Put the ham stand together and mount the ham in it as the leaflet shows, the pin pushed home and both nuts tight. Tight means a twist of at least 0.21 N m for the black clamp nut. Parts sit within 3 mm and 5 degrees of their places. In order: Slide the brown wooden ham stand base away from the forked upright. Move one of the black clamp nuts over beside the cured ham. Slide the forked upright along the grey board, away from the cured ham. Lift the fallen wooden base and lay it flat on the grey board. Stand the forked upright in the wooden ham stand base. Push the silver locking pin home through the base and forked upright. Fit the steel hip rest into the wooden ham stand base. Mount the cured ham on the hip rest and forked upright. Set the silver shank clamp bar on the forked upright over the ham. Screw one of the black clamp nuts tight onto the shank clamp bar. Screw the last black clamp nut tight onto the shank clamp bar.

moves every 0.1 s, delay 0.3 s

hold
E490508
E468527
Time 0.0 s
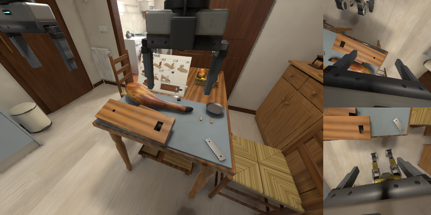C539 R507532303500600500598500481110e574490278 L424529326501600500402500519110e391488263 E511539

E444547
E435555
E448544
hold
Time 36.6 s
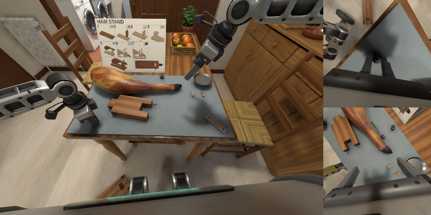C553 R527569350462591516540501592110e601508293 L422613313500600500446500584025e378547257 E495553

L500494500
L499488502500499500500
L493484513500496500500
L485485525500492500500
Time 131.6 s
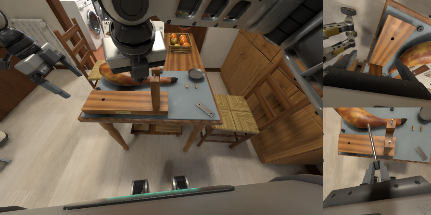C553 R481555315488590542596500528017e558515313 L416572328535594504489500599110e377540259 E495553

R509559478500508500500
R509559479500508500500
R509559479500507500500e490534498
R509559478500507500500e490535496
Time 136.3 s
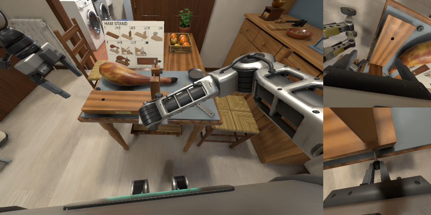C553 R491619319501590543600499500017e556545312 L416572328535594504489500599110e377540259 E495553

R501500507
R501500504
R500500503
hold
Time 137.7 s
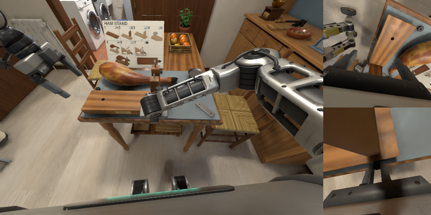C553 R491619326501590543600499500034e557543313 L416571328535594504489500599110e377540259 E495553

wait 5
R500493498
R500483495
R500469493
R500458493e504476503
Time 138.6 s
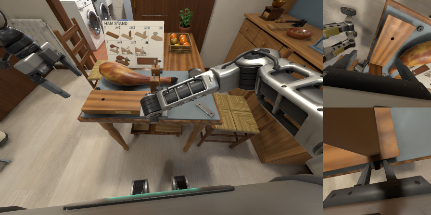C553 R491619326501590543600499500036e557543313 L416571328535594504489500599110e377540259 E495553

R500448496e505468503
R500443498e505467501 Le500500500
R500441499e504467499
R500441500
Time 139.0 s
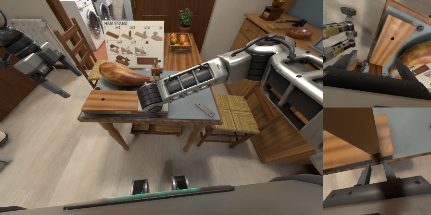C553 R491603323500590543600500500036e559536314 L416571328535594504489500599110e377540259 E495553

R500442500
R500442501
R500445501
R500451501e500472494
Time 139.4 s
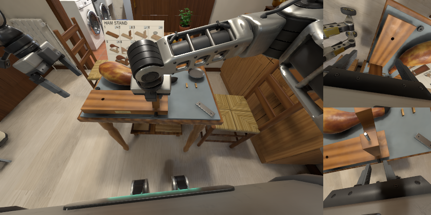C553 R491577323500590543600500500036e561522313 L416571328535594504489500599110e377540260 E495553

R500464500e499479495
R500478500
R499491500
hold
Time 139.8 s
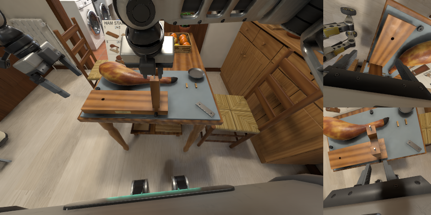C553 R491555323500590543600500500036e562510311 L416571328535594504489500599110e377540260 E495553

R500500500
hold
B501500501
B508500506
B520500517
B535501528
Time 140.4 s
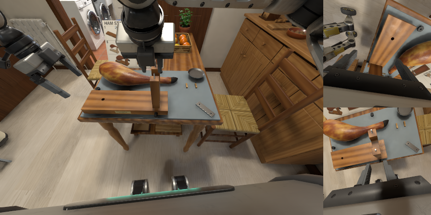C553 R491551323501590543600499500036e562507310 L416571328535594504489500599110e377540259 E495553

B547502538
R499501502500500500500 L499501501 B555502545
B559502548
B559503548
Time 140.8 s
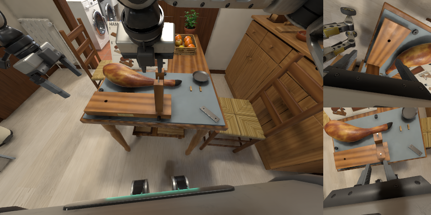C553 R491551323500590543600500500036e561507311 L416571328534594504489500599110e377540260 E495553

B555503545
B547502539
B535501530
B521500518
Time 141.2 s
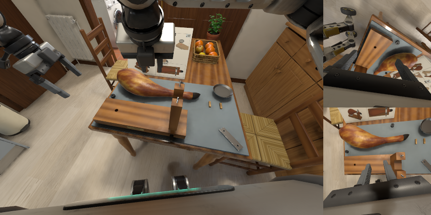C553 R491551323500590543600500500036e561507310 L416571328534594504489500599110e377540259 E495553

L501499499 B508500507
L501499499
hold
hold
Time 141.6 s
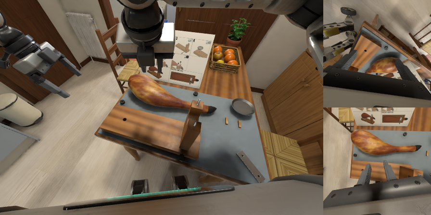C553 R491551323501590543600499500036e562507310 L416571328535594503489500599110e377540259 E495553

hold
hold
R501501500
R507504501500502502500
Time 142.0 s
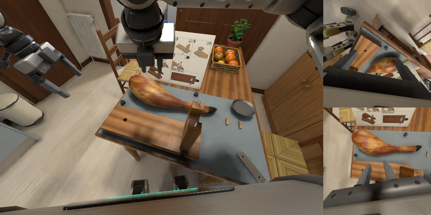C553 R491551323500590543600500500036e562507310 L416571328535594504489500599110e377540259 E495553

R517509503499505504500
R532517506498509506500
R544525509498513509489
R552529510498515511500
R555530510498516511500
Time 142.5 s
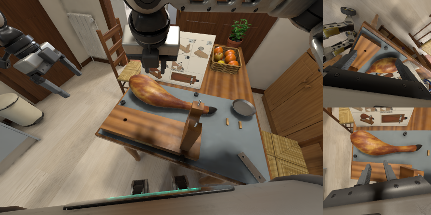C553 R494553324499590543600502496036e566509310 L416571328535594504489500599110e377540259 E495553

R555530508498516511500e561523467
R556530506499516511500
R556529503500516511500
R557528499501516511500
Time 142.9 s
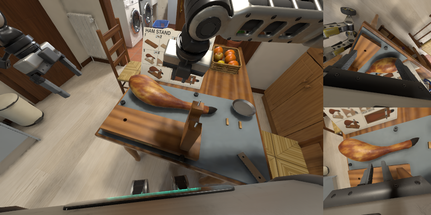C553 R515565328494591541595517475025e590520304 L416571328535594504489500599110e377540259 E495553

R557527496502516511500
R558526492503516511500
R558525490504516511500
R558525489504516511500
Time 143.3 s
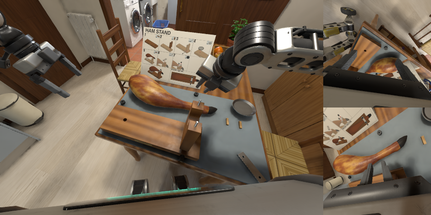C553 R540577330488590542582532453025e614529284 L416571328535594504489500599110e377540259 E495553

R559525489504516511500
R559525489505516511500
R558525488505516511500e500490449
R558525488504516511500
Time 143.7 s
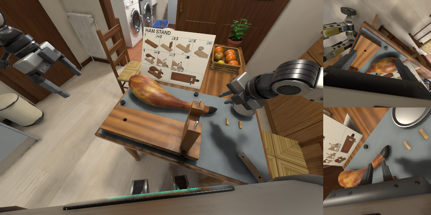C553 R565589327484585550562548438025e628530253 L416571328535594504489500599110e377540260 E495553

R556524490504516511500
R551522490504514509500
R538516492503510507500
R524510495502507504500
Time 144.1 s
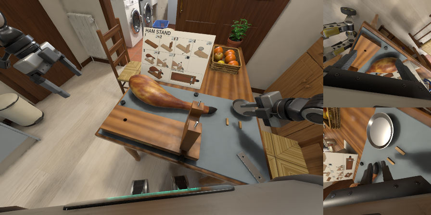C553 R591600322483579559536561429025e628526231 L416571328535594504489500599110e377540260 E495553

R512504499
hold
R500500500500500500500
hold
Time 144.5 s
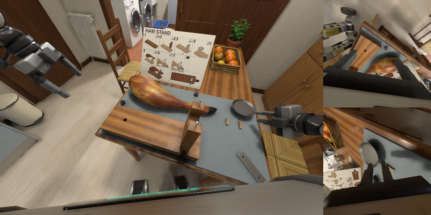C553 R608608318485575565518567428025e628523227 L416571328535594504489500599110e377540259 E495553

R499500501
R499504504500500501500
R498509508
R497514511
R497515513
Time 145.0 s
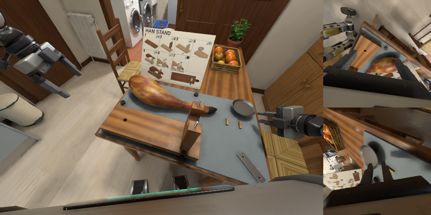C553 R609608319486574565517567428025e628523227 L416571328535594504489500599110e377540259 E495553

R498514512
R498512510
R499508507
R499505504
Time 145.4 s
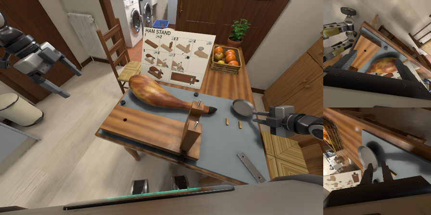C553 R608613323485574565516567428025e629527232 L416571328535594504489500599110e377540259 E495553

hold
hold
hold
R500500500500500500476
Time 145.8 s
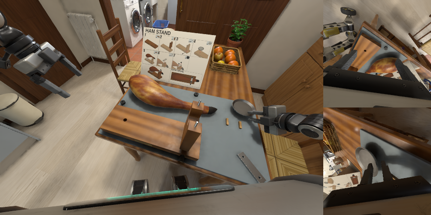C553 R607617326485574565516567428025e629530237 L416571328535594504489500599110e377540259 E495553

hold
hold
hold
hold
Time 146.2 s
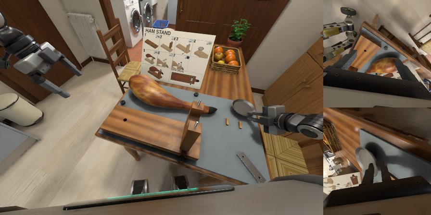C553 R607617326485574565516567428005e629530237 L416571328535594504489500599110e377540259 E495553

hold
R500495500
R499488501500499500500
R496480501500498500500
R489475503501496500500
R466477508501489501500
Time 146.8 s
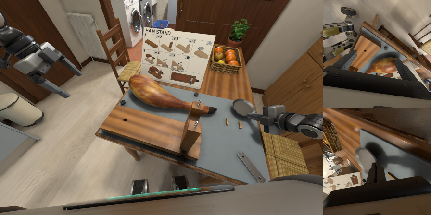C553 R607616326485574565516567427003e629530236 L416571328535594504489500599110e377540259 E495553

R446482513501482501500
R435485516501479500500
R433486516500478500500
R433486516500478500500
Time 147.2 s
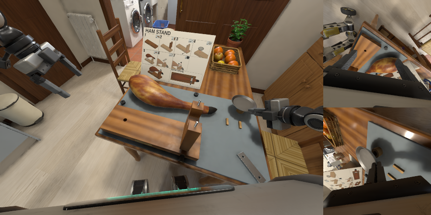C553 R600608328479574564522567429003e629527236 L416571328535594504489500599110e377540260 E495553

R433487515501477501500
R433486515501477501500
R433486515501478500500e485508552
R434486515501478500500
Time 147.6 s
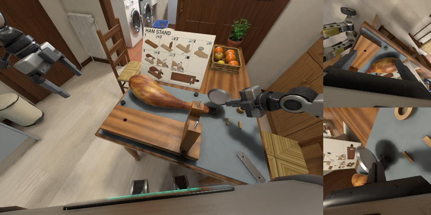C553 R571602334460575553544566440003e628531250 L416571328535594504489500599110e377540259 E495553

R435486514500478500500
R435488512500478501500
R435488511501478501500
R437491505500478501500e461503545
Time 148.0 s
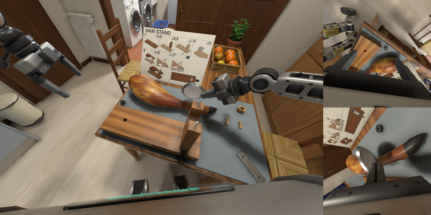C553 R542596340444574537562567459003e622534271 L416571328534594504489500599110e377540259 E495553

R438495498500478501500
R440501489501478500500
R442506480501478500500
R444511472500478501500
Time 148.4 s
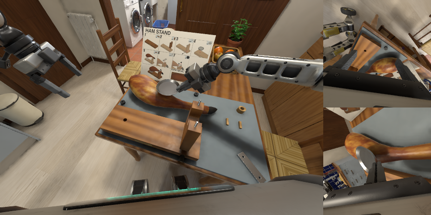C553 R513591344435574515572567481003e606537293 L416571328534594504489500599110e377540259 E495553

R445515466500478501500e457514519
R446517463500479501500e454514516
R450518464500480500500e454514512
R466520475500486500500e466515505
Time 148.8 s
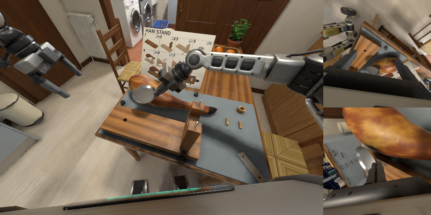C553 R488594335434574493574567507003e587542305 L416571328534594504489500599110e377540259 E495553

R484521488500493501500e482514500
R496514496500498501500
R500505499
hold
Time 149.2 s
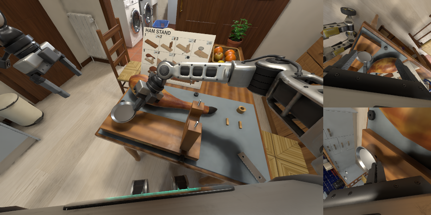C553 R467602321439575474570566527003e568548310 L416571328535594504489500599110e378540259 E495553

hold
hold
R500499500500500501500
R500500500499500502500
R501501500498499503500
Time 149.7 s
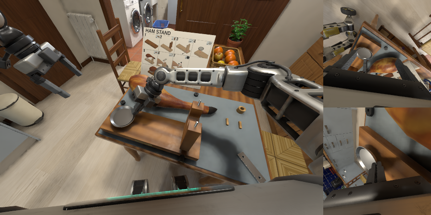C553 R466606320439574473569567529003e566550310 L416571328535594504489500599110e377540259 E495553

R502503500498499503500
R501504500498499503500
R500504500
R500505500500500501500
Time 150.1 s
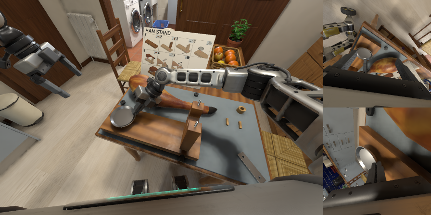C553 R466606320437572471567569528003e567552309 L416571328535594504489500599110e377540259 E495553

R500505500
R500505500
R500505500
R500505500
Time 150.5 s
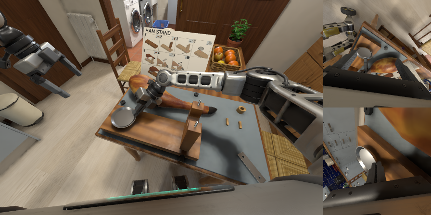C553 R467609320436571470565571528003e567554309 L416571328535594504489500599110e377540259 E495553

R500504500
hold
hold
hold
